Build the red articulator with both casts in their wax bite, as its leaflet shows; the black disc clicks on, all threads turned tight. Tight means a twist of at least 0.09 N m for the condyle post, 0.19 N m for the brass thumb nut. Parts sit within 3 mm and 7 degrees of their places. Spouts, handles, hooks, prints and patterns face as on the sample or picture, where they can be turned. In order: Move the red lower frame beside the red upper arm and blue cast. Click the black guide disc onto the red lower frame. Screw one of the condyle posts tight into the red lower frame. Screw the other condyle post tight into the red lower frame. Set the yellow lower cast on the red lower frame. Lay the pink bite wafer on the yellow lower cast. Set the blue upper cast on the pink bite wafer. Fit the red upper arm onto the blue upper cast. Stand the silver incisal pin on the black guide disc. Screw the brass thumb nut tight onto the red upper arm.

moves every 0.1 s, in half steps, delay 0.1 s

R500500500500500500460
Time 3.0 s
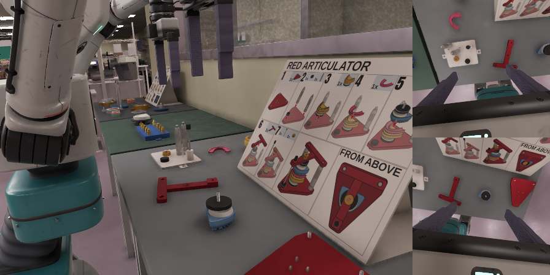C515 R499510403500600500537500407128e463468343 L471519477500600500537500407128e414467524

R506510490500500500460
R515526478500500500460
R526544460
R533560445500502500460
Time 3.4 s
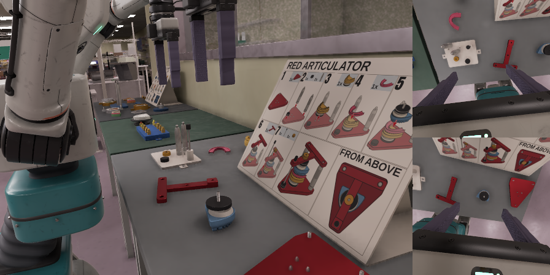C515 R501514400500600500537500407100e463470340 L471519477500600500537500407128e414467524

R539572435500502500460
R541574434500502500465
R543574433
R543576433
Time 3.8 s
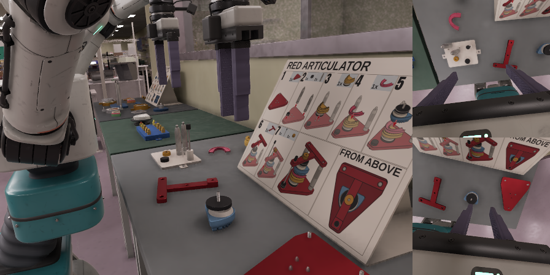C515 R510529385500600501536501407044e465480329 L471519477500600500537500407128e414467524

R543576433
R541574434
R541574434499502498500
R541576434
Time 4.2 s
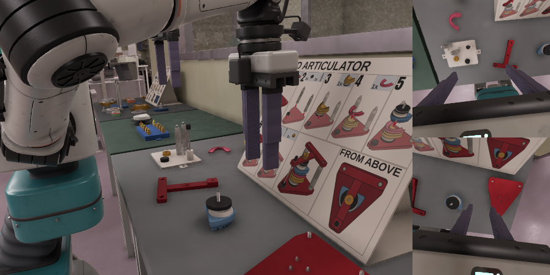C515 R519546370500600501536501407044e466492320 L471519477500600500537500407128e414467524

R542576435499502498500e504558475
R539576439
R532568450498502501500
R522554465
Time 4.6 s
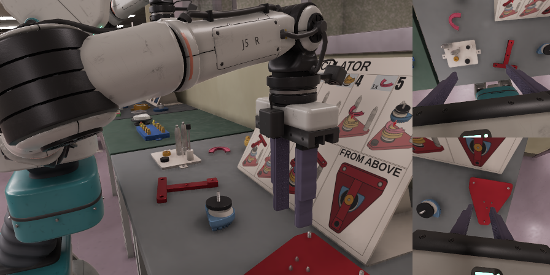C515 R527563357500600501534501406044e466504314 L471519477500600500537500407128e414467524

R513532482499500498500
R503512494
hold
hold
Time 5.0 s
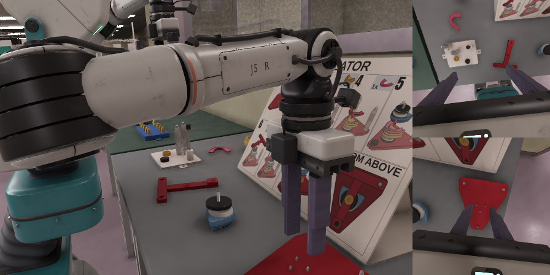C515 R529569353500600500534500406044e466508313 L471519477500600500537500407128e414467524

hold
hold
R501522502
R501544502
R500548500
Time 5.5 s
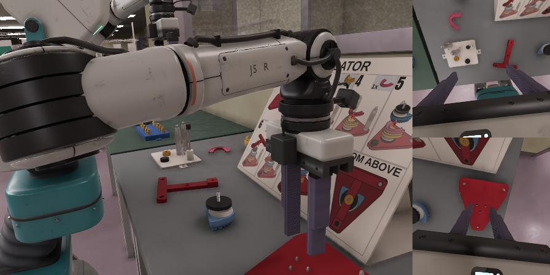C515 R530571353500600500534500406044e466508313 L471519477500600500537500407128e414467524

R500540500
R500522500
hold
R500500500
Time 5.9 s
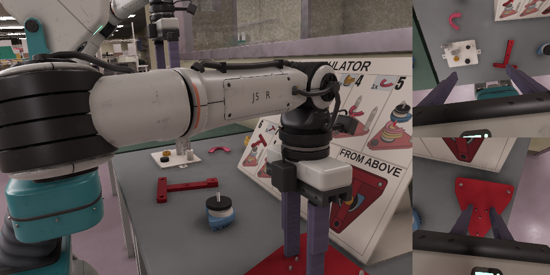C515 R529579353500600500534500406044e467511312 L471519477500600500537500407128e414467524

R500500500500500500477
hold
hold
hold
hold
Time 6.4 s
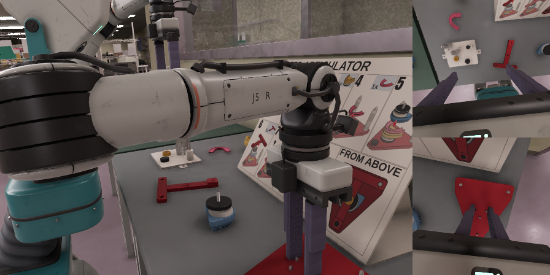C515 R530579353500600500534500406032e467511312 L471519477500600500537500407128e414467524

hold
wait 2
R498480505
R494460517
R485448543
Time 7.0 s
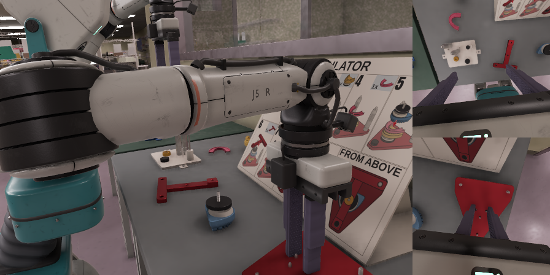C515 R529577354500600500534500406032e467510312 L471519477500600500537500407128e414467524

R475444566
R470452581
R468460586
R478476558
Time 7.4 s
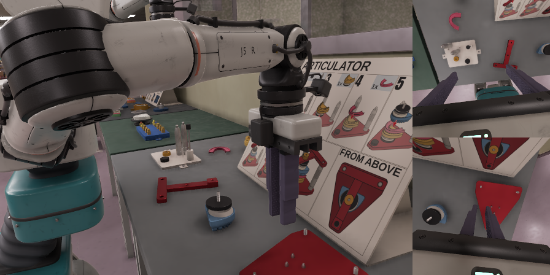C515 R524566369500600499534499406021e469501317 L471519477500600500537500407128e414467524

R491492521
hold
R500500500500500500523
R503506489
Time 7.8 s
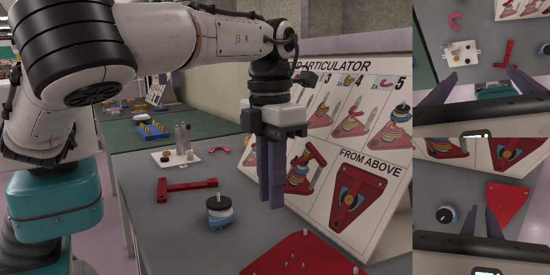C515 R522564374500600500534500406021e470496320 L471519477500600500537500407128e414467524

R510516469
R518528446503500501500
R526538431
R526538431
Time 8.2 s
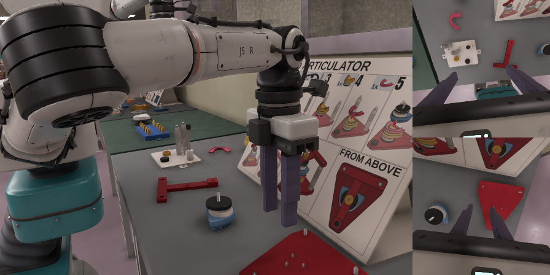C515 R525568366500600501534501406044e469501317 L471519477500600500537500407128e414467524

R519530444
R511518466
R504506486
hold
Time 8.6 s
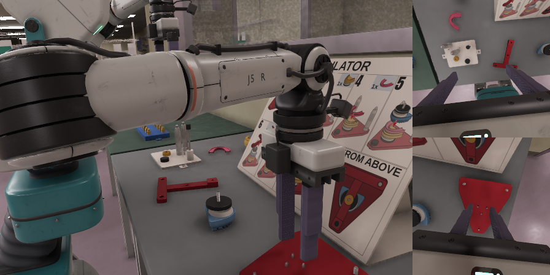C515 R528574356500600501534501406044e466508313 L471519477500600500537500407128e414467525

hold
hold
hold
R502514499
R503526498
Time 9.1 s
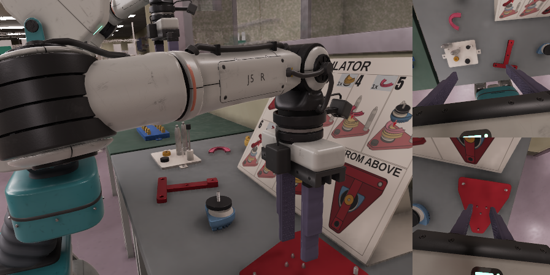C515 R528573356500600500534500406044e466508313 L471519477500600500537500407128e414467524

R502530499
R500524500
R500514500
hold
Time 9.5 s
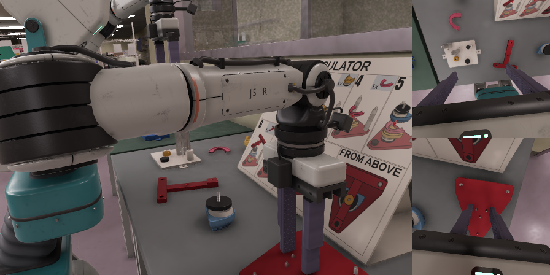C515 R528579355500600500534500406044e467509313 L471519477500600500537500407128e414467524

hold
R499502498500498500476
hold
hold
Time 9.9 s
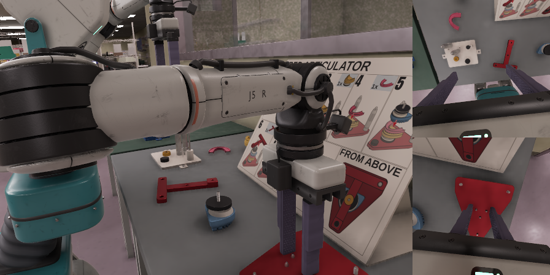C515 R528579355500600500535500406044e467509312 L471519477500600500537500407128e414467524

hold
hold
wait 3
R502490499
R502478499
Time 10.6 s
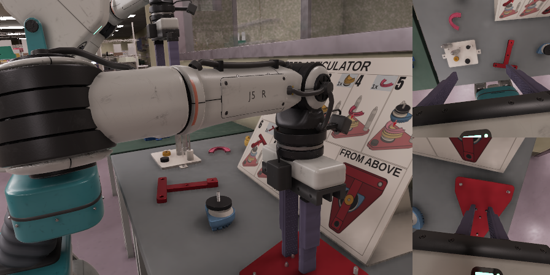C515 R528579355500600500535500406032e466510312 L471519477500600500537500407128e414467524

R501464502
R501464502
R501476502
hold
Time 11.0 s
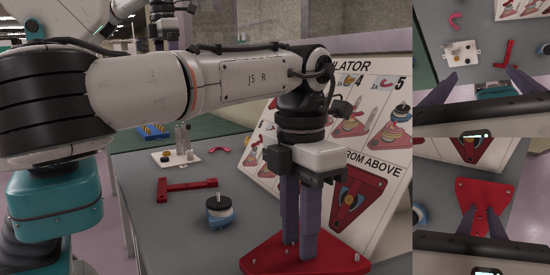C515 R528573355500600500535500406032e466508313 L471519477500600500537500407128e414467524

R500496500
hold
R499496503
R494490517
R487482535
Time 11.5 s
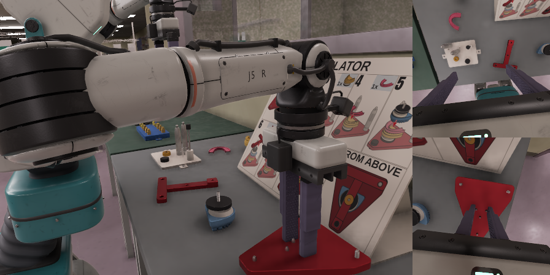C515 R528572356500600500535500406032e466507313 L471519477500600500537500407128e414467524

R480472555
R474466569
R470460581e516458532
R466456590e518452540
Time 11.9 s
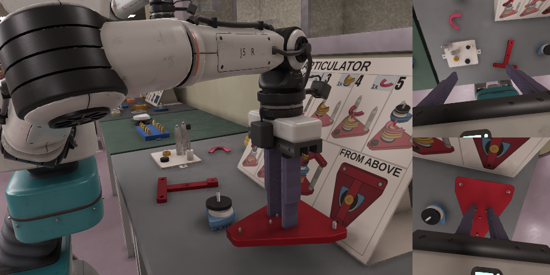C515 R524566369500600500535500406032e468500317 L471519477500600500537500407128e414467524

R465456593e517446548
R466454595e516446553
R466458595
R466462595
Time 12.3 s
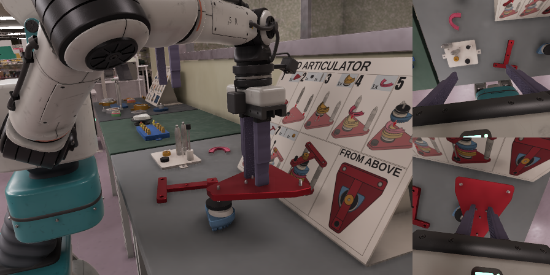C515 R517557389500600500535499406032e472489327 L471519477500600500537500407128e414468524

R465476597
R463494598e525474566
R467526589e538500556
R475558574e547522547
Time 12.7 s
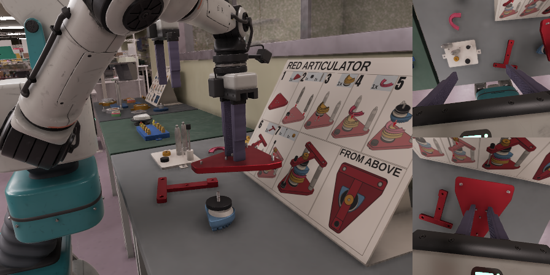C515 R509554411500600499535499406032e476480342 L471519477500600500537500407128e414468524

R485576547e542530534
R491578525e529526523
R497566511502502499500e518520513
R499546503
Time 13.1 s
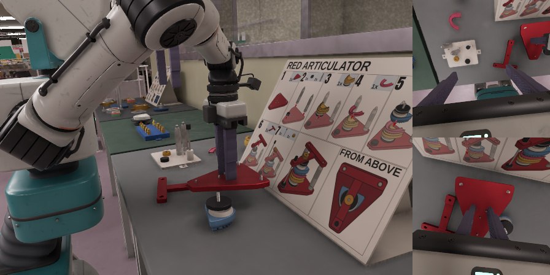C515 R506570420500600500535500406032e485484350 L471519477500600500537500407128e414467524

R500522500500500500500
hold
hold
hold
R500510500
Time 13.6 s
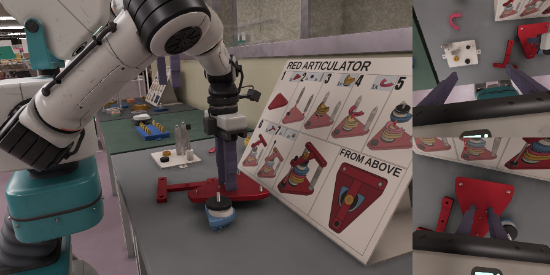C515 R506575420500600500535500406032e487486351 L471519477500600500537500407128e414467524

R500520500
R500522500
R500516500500500500511
R500508500
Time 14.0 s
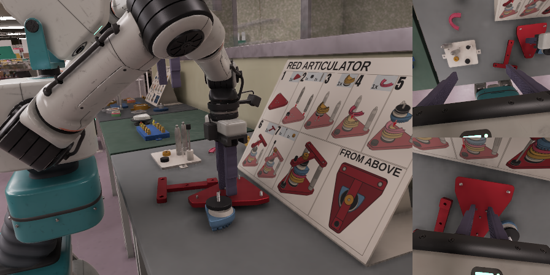C515 R506578420500600500535500406032e488487352 L471519477500600500537500407128e414467524

hold
hold
hold
hold
R499484498
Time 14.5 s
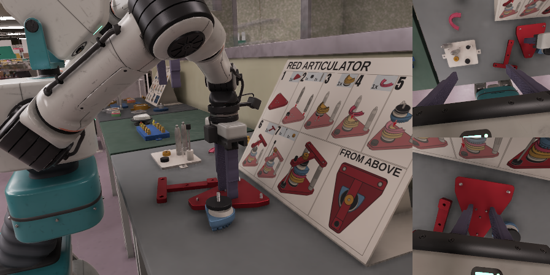C515 R506579420500600500535500406043e488488352 L471519477500600500537500407128e414467524

R499464494
R494450476
R485442453
R479440438
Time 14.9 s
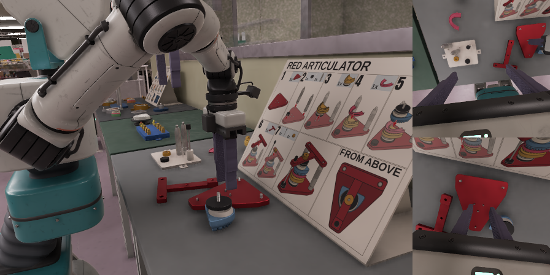C515 R505571417500600500535500406043e485486348 L471519477500600500537500407128e414468524

R478440432
R478444432
R480450436e466520439
R483460450
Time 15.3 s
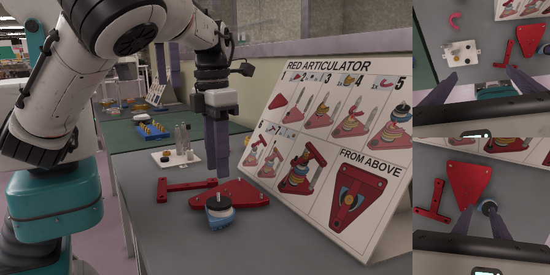C515 R500558402501600501535500406043e476486333 L471519477500600500537500407128e414468524

R487472464
R494486481
hold
hold
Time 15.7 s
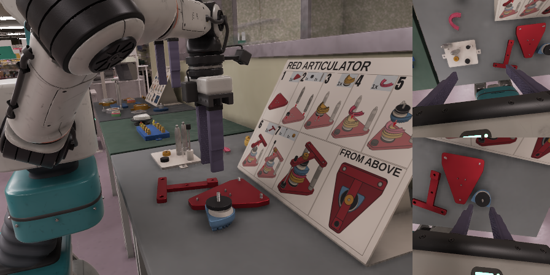C515 R498553396500600500535500406043e471489326 L471519477500600500537500407128e414467525

hold
hold
R500492500e502494499 L500492500e500492500
R500478500e502480499 L500478500e500478500
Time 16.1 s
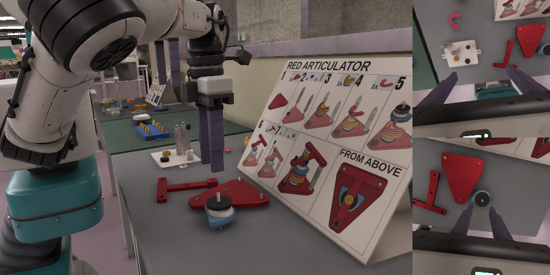C515 R498553396500600500535500406043e471489326 L471519477500600500537500407128e414467524

R500464500e500464500 L500462500e500464500
R500452500e498456501 L500452500e501458497
R500450500e498456501 L500450500e501458497
R500454500e498458501 L500454500e499458498
